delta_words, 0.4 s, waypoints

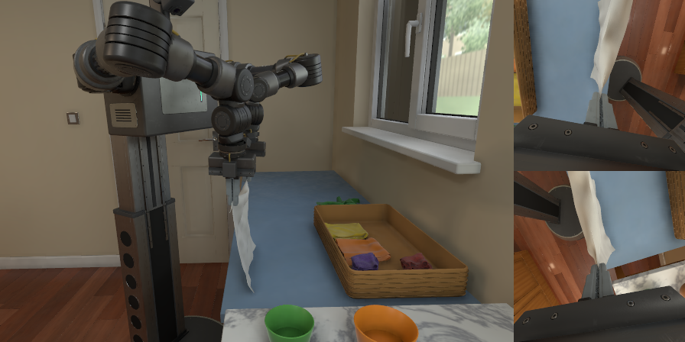R -66 250 768, -3 99 10, 99 4 -12, 2. L -37 251 1002, -6 99 -10, -99 -4 12, 2. Base. Camera 1299, 0 22 98, 100 2 0

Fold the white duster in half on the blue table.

R left 26 up 31 away 12 tipleft 3 close 2 L left 24 up 31 away 21 tipaway 1 tipleft 3 close 2 B500500500
